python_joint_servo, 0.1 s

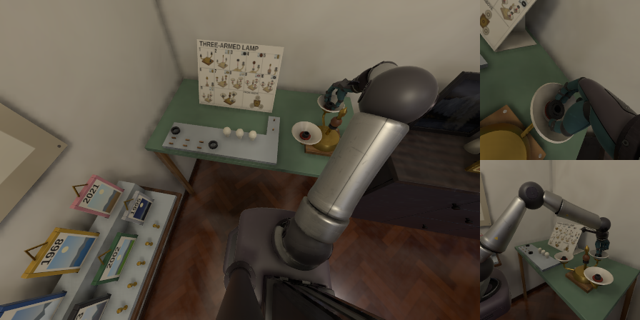R joints 18 41 -9 70 42 48 -66, 674 -174 905, 0 0 -100, 95 32 0, 43, tips 15 17 124, 24 74 126, 6 75 125, -10 40 66, -21 39 59. Torso joints 558. Base. Camera 9 162 1427, 49 7 -87, 14 -99 0
arm.servo_j([0.321, 0.723, -0.162, 1.214, 0.741, 0.841, -1.150])
arm.gripper.move(0.043)
arm.move_thumb(0.015, 0.017, 0.124)
arm.move_index(0.024, 0.074, 0.126)
arm.move_middle(0.006, 0.075, 0.125)
arm.move_ring(-0.010, 0.040, 0.066)
arm.move_little(-0.021, 0.039, 0.059)
torso.move(0.558)
base.move(0.000, 0.000, 0.000)

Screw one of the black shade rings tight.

arm.servo_j([0.324, 0.726, -0.158, 1.217, 0.744, 0.837, -1.161])
arm.gripper.move(0.036)
arm.move_thumb(0.015, 0.021, 0.124)
arm.move_index(0.024, 0.073, 0.126)
arm.move_middle(0.006, 0.070, 0.125)
arm.move_ring(-0.010, 0.040, 0.067)
